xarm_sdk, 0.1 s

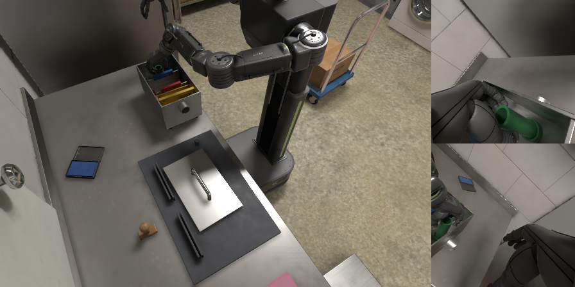R 402 -375 290, 0 0 -100, 100 0 0, 81, tips 13 -10 103, 18 89 104, 3 90 105, -11 90 102, -24 88 86. L 482 -223 132, 0 1 -100, -90 43 0, 39, tips 12 -13 105, 19 -65 106, 2 -64 105, -11 -60 103, -23 -61 92. Base. Camera 727 730 934, -28 -49 -82, -87 49 0
right.set_servo_cartesian([401.7, -375.0, 290.5, -179.9, -0.1, 90.0])
right.set_gripper_position(850)
right.move_thumb(12.5, -10.4, 103.3)
right.move_index(17.8, 89.0, 104.3)
right.move_middle(3.3, 89.6, 105.3)
right.move_ring(-10.5, 89.9, 102.2)
right.move_little(-23.6, 87.9, 85.8)
left.set_servo_cartesian([481.8, -222.7, 132.0, 179.7, 0.2, -115.6])
left.set_gripper_position(410)
left.move_thumb(12.1, -13.2, 104.5)
left.move_index(19.3, -65.1, 105.8)
left.move_middle(2.3, -64.3, 105.4)
left.move_ring(-10.6, -59.7, 102.6)
left.move_little(-23.0, -61.1, 92.2)
base.move(0.0, 0.0, 0.0)

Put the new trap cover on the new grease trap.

right.set_servo_cartesian([401.9, -375.2, 290.2, -179.9, -0.1, 90.0])
left.set_servo_cartesian([482.6, -222.5, 154.1, 179.7, 0.2, -115.6])
left.set_gripper_position(619)
left.move_thumb(12.1, -3.5, 104.4)
left.move_index(18.5, -75.0, 105.8)
left.move_middle(3.3, -75.0, 105.3)
left.move_ring(-10.6, -75.7, 102.6)
left.move_little(-23.7, -75.3, 91.9)
base.move(0.0, 0.2, 0.0)
